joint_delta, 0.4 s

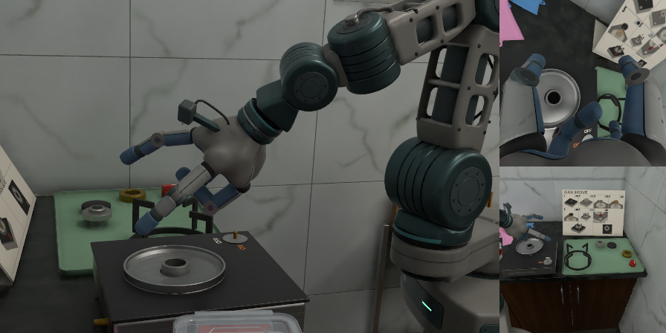R joints -39 13 -16 138 33 23 114, 564 95 163, 63 -25 -74, -36 -93 0, 160, tips 0 -93 157, 90 0 158, 0 93 157, 20 0 109. Torso joints 554. Base. Camera 558 975 453, -11 -96 -26, -99 10 5

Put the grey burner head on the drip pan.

R513509470494505491496467t500522501i481500500m500479501r420500549 B500500500
